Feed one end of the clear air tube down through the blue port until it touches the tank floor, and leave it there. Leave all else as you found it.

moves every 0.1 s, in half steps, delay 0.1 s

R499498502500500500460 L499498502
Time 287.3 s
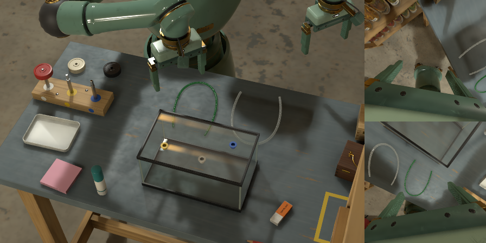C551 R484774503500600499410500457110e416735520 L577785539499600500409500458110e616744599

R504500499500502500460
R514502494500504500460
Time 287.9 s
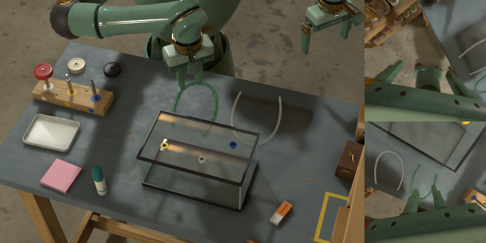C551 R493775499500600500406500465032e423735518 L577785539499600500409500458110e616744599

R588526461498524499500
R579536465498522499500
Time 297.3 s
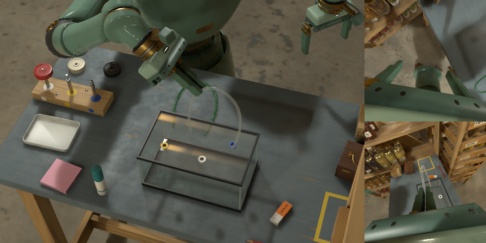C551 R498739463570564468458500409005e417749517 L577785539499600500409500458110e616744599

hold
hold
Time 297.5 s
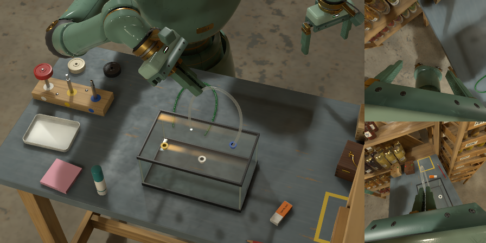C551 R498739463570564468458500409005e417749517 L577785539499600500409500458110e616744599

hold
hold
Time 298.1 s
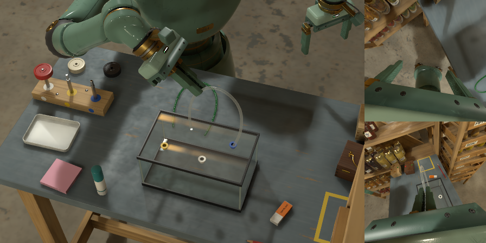C551 R498739463570564468458500409005e417749517 L577785539499600500409500458110e616744599

hold
hold
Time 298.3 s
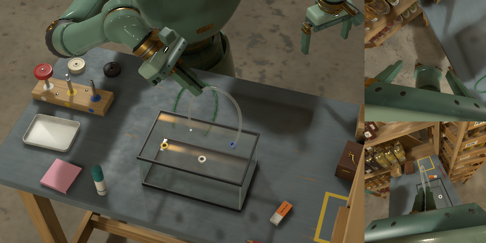C551 R498739463570564468458500409005e417749517 L577785539499600500409500458110e616744599

hold
hold
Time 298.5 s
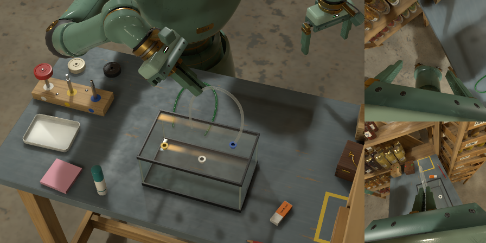C551 R498739463570564468458500409005e417749517 L577785539499600500409500458110e616744599

hold
hold
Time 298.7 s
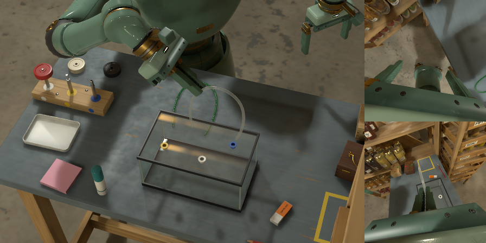C551 R498739463570564468458500409005e417749517 L577785539499600500409500458110e616744599

hold
hold
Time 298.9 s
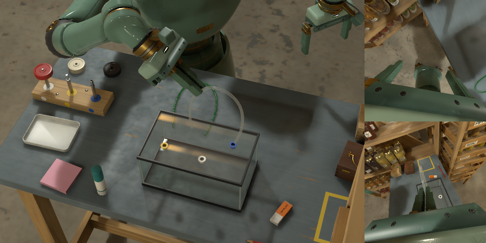C551 R498739463570564468458500409005e417749517 L577785539499600500409500458110e616744599

hold
hold
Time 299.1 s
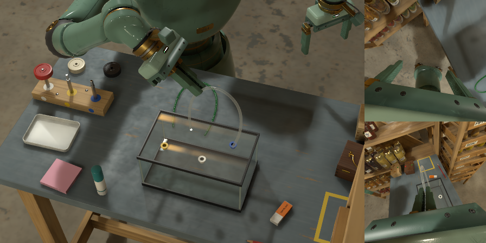C551 R498739463570564468458500409005e417749517 L577785539499600500409500458110e616744599

R504498501
R508500500
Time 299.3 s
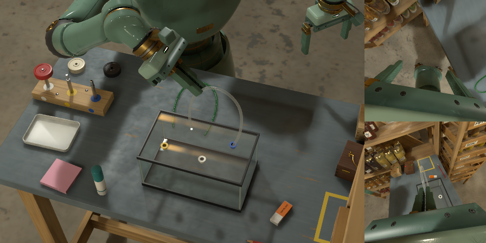C551 R498739463570564468458500409005e417749517 L577785539499600500409500458110e616744599

R516500496
R523500494
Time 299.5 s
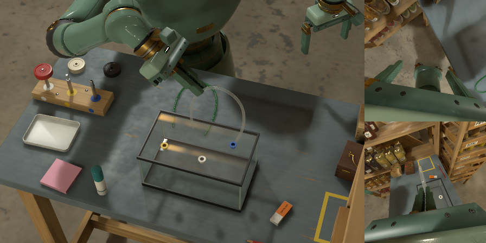C551 R499739463570564468458500409005e417749517 L577785539499600500409500458110e616744599

R531500492
R540502491
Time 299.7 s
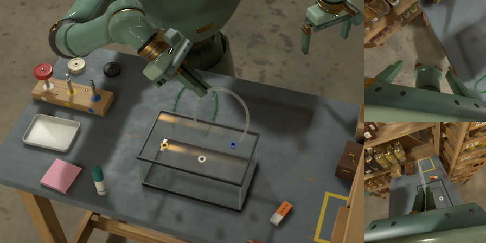C551 R502739462570564468458500409005e420749516 L577785539499600500409500458110e616744599

R547504489
R549506487
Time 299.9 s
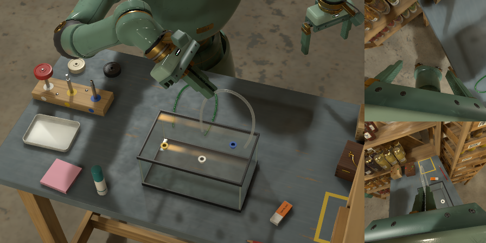C551 R506740461570564468458500409005e423749515 L577785539499600500409500458110e616744599

R549506487
R545508488
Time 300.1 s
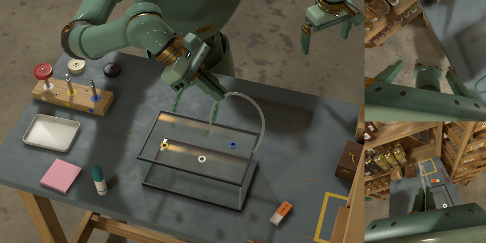C551 R511740459570564468459500409005e428748514 L577785539499600500409500458110e616744599

R538508490
R529508492
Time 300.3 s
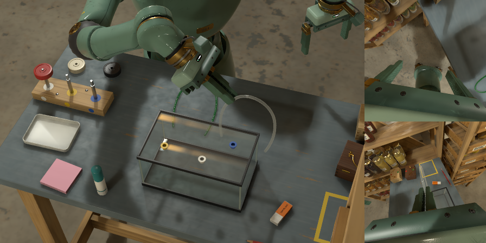C551 R516741458570564468459500409005e432748513 L577785539499600500409500458110e616744599

R523508494
R515506498
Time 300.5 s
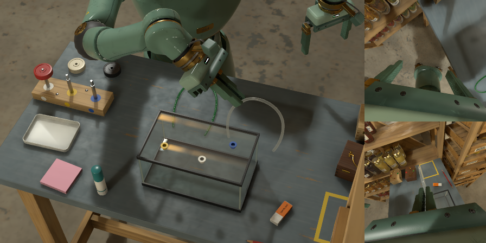C551 R520742457570564468458500409005e435748513 L577785539499600500409500458110e616744599

R508504500
R504502499
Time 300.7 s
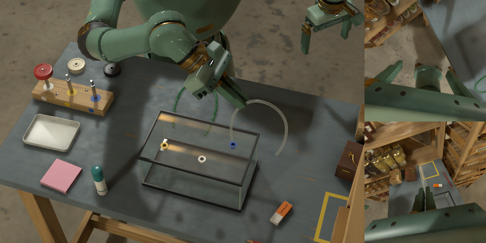C551 R521743457570564468458500409005e437749513 L577785539499600500409500458110e616744599

hold
hold
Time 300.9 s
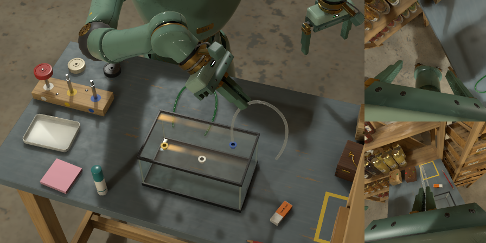C551 R522744456570564468458500409005e437749513 L577785539499600500409500458110e616744599

hold
hold
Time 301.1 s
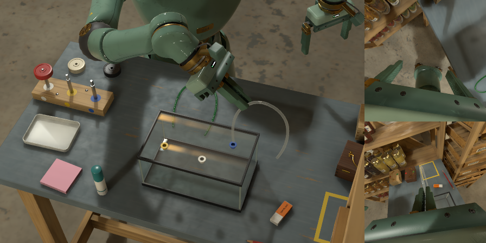C551 R522744456570564468458500409005e437749513 L577785539499600500409500458110e616744599

hold
hold
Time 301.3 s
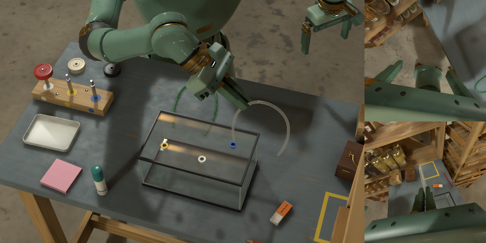C551 R522744456570564468458500409005e437749513 L577785539499600500409500458110e616744599

hold
hold
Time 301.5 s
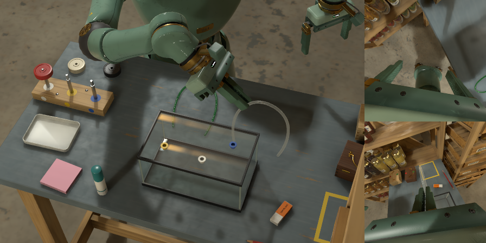C551 R522744456570564468458500409005e437749513 L577785539499600500409500458110e616744599

hold
hold
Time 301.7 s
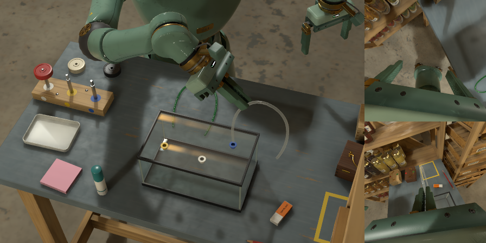C551 R522744456570564468458500409005e437749513 L577785539499600500409500458110e616744599

hold
hold
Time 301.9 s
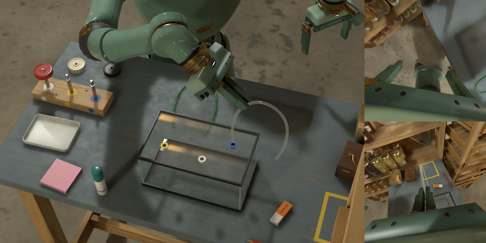C551 R522744456570564468458500409005e437749513 L577785539499600500409500458110e616744599

hold
hold
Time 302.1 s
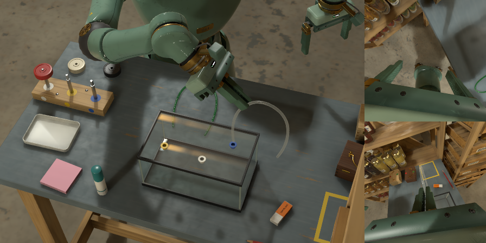C551 R522744456570564468458500409005e437749513 L577785539499600500409500458110e616744599

hold
hold
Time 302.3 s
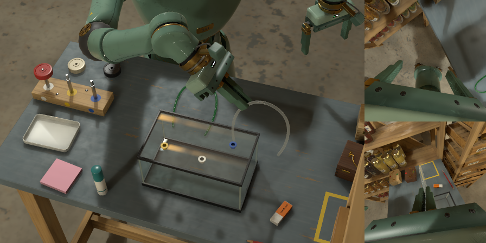C551 R522744456570564468458500409005e437749513 L577785539499600500409500458110e616744599

hold
hold
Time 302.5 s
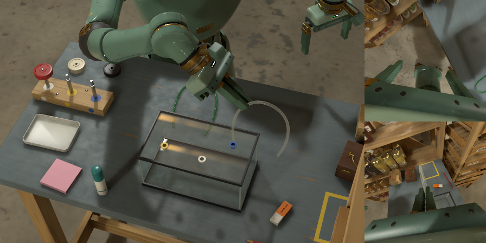C551 R522744456570564468458500409005e437749513 L577785539499600500409500458110e616744599

hold
hold
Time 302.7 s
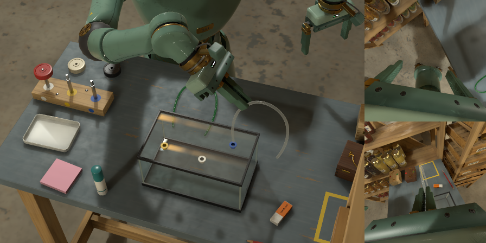C551 R522744456570564468458500409005e437749513 L577785539499600500409500458110e616744599

hold
hold
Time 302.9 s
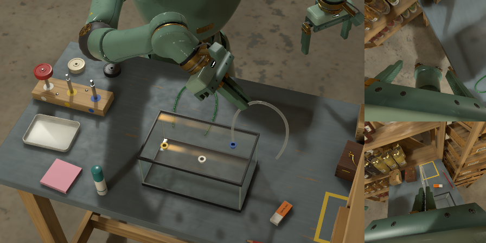C551 R522744456570564468458500409005e437749513 L577785539499600500409500458110e616744599

hold
hold
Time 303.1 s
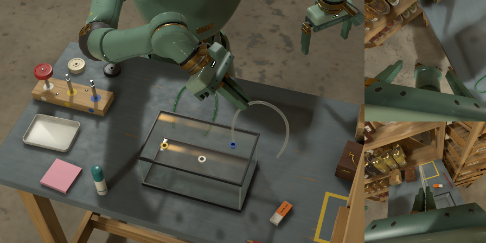C551 R522744456570564468458500409005e437749513 L577785539499600500409500458110e616744599

hold
hold
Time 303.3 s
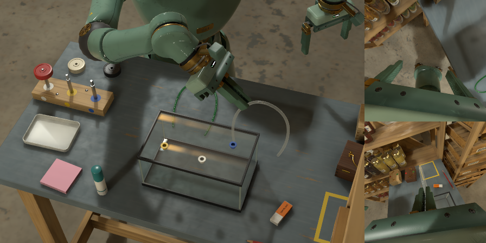C551 R522744456570564468458500409005e437749513 L577785539499600500409500458110e616744599

hold
hold
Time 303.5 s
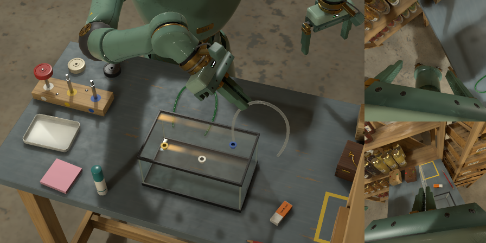C551 R522744456570564468458500409005e437749513 L577785539499600500409500458110e616744599

R498500499
hold
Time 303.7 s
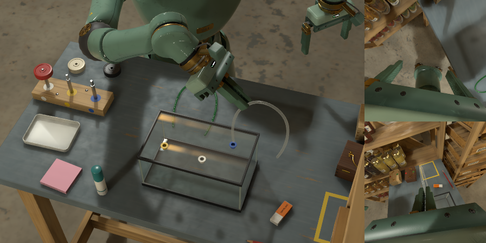C551 R522744456570564468458500409005e437749513 L577785539499600500409500458110e616744599

R496502499
hold
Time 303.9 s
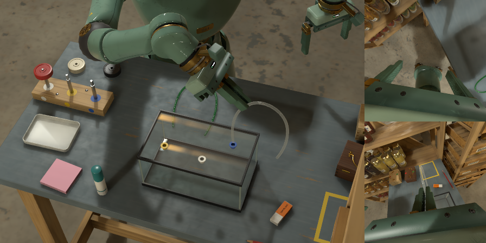C551 R522744456570564468458500409005e437749513 L577785539499600500409500458110e616744599

R499500498
R499500498
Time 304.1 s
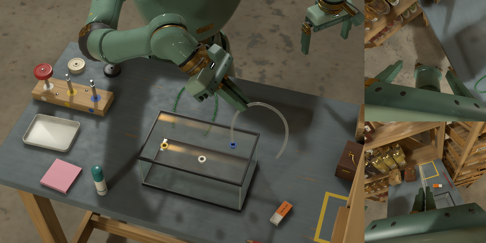C551 R522744456570564468458500409005e437749513 L577785539499600500409500458110e616744599

R498504499
R498508499
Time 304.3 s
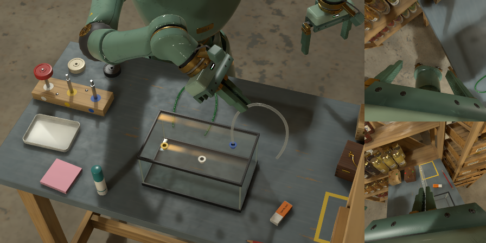C551 R522745455570564468458500409005e437749513 L577785539499600500409500458110e616744599

R500512500
R501516502
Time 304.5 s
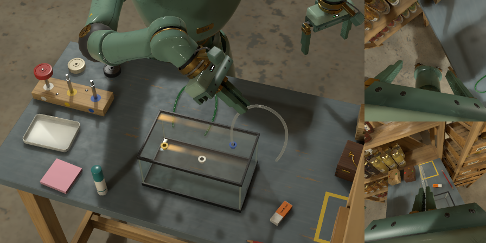C551 R522746455570564468458500409005e437750513 L577785539499600500409500458110e616744599

R501524502
R502532501
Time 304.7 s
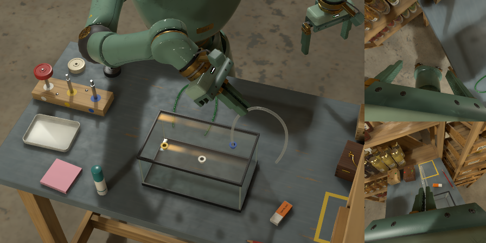C551 R522748455570564468458500409005e437751513 L577785539499600500409500458110e616744599

R502540501
R501546502
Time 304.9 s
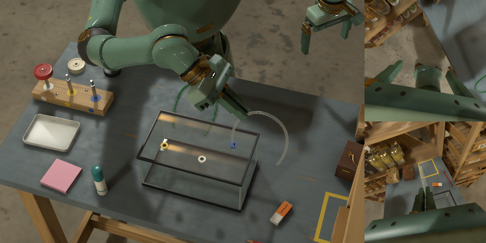C551 R522752455570564468458500409005e436753513 L577785539499600500409500458110e616744599

R499548504
R496550505
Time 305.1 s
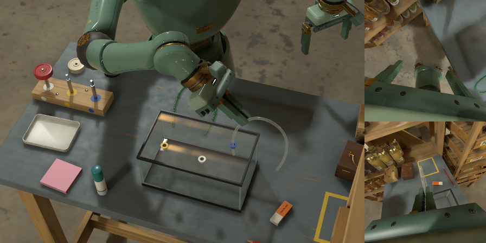C551 R522757455570564468458500409005e435756513 L577785539499600500409500458110e616744599

R494550505
R492550506
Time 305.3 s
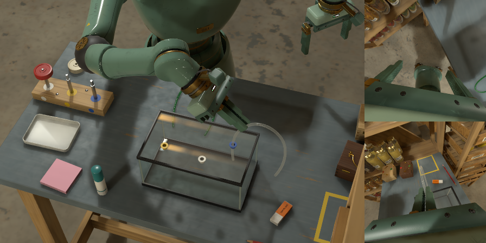C551 R522762456570564468458500409005e433759513 L577785539499600500409500458110e616744599

R490546505
R490544507
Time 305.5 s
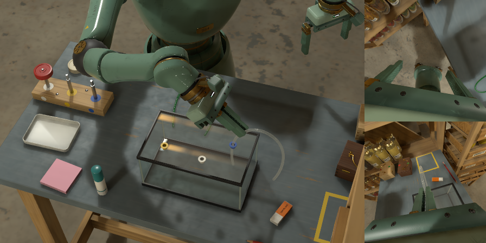C551 R521768456570564468458500409005e431763513 L577785539499600500409499458110e616744599

R490536507
R491528508
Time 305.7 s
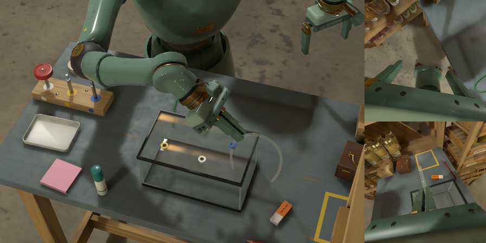C551 R520772456570564468458500409005e429766514 L577785539499600500409499458110e616744599

R494518507
R495512503
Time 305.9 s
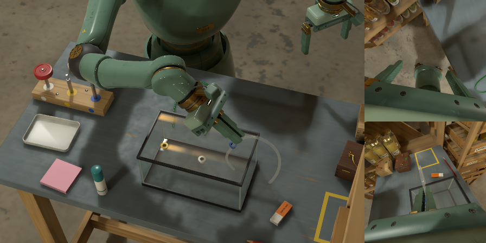C551 R519775457570564468458500409005e427768515 L577785539499600500409499458110e616744599

R496504501
hold
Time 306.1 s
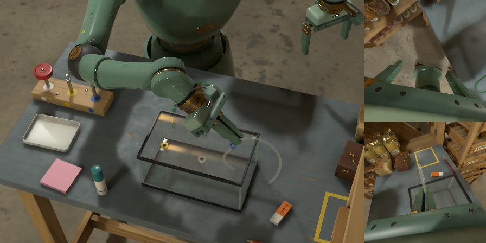C551 R519776457570564468458500409005e426768515 L577785539499600500409500458110e616744599

hold
hold
R499498502500500500540
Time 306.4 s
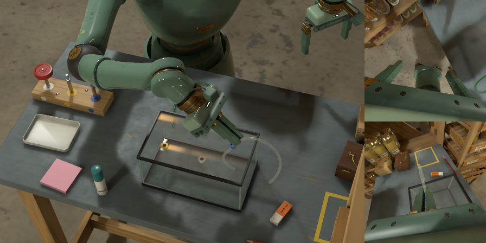C551 R519776457570564468458500409005e426769515 L577785539499600500409500458110e616744599

R499498502500500500540
R499498502500500500534
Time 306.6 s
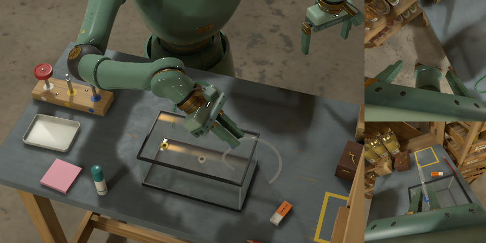C551 R519776457570564468458500409032e426769515 L577785539499600500409500458110e616744599

hold
R498496501
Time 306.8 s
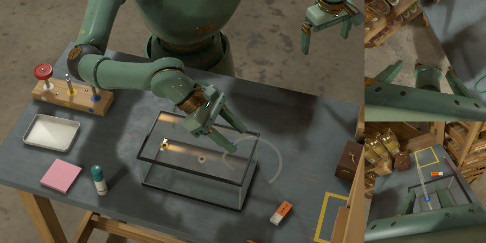C551 R519776457570564468458500409050e426769515 L577785539499600500409500458110e616744599

R493492504
R485486508
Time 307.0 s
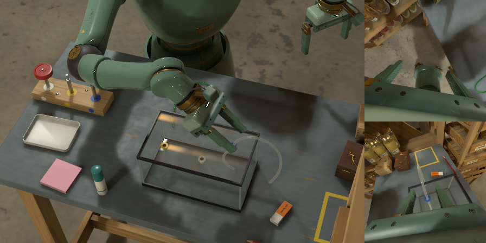C551 R518776457570564468458500409050e426768515 L577785539499600500409500458110e616744599

R478478512499500502500
R471468514503500505500
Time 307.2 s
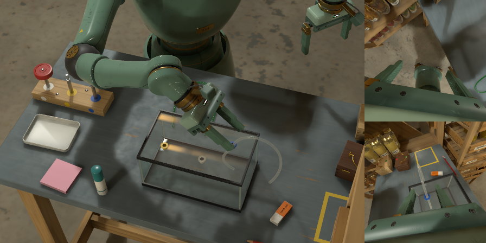C551 R517774458570564468458500409050e425768515 L577785539499600500409500458110e616744599

R466462515505500510500
R466458517508500517500
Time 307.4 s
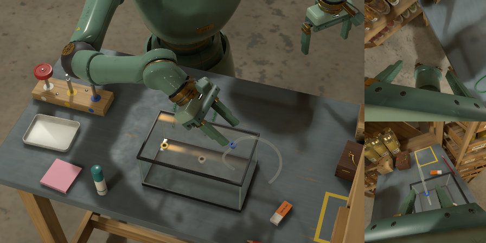C551 R513771460568566468458500409050e423766515 L577785539499600500409500458110e616744599

R466454517510500524500
R466454517513500527500
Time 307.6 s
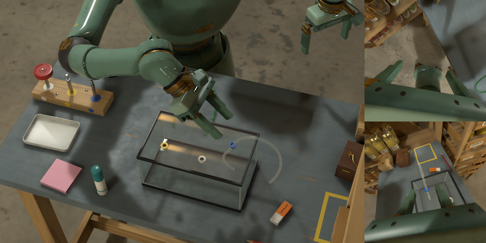C551 R510767461563571470458499409050e422762515 L577785539499600500409500458110e616744599

R468456518513500527500
R473464513512500522500
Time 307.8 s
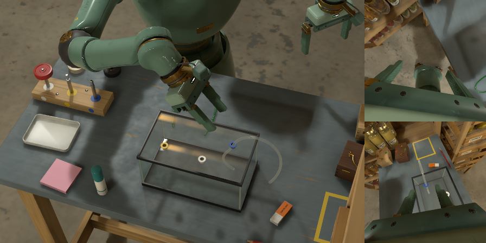C551 R506762463556578474458500409050e423756515 L577785539499600500409500458110e616744599

R481474509508500515500
R488486505504500509500
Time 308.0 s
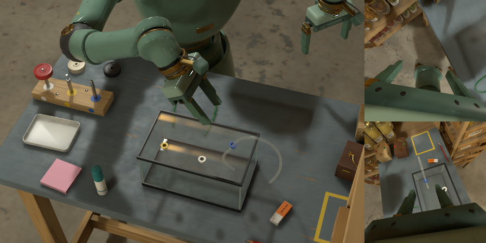C551 R504758464551583477458500409050e425751514 L577785539499600500409500458110e616744599

hold
hold
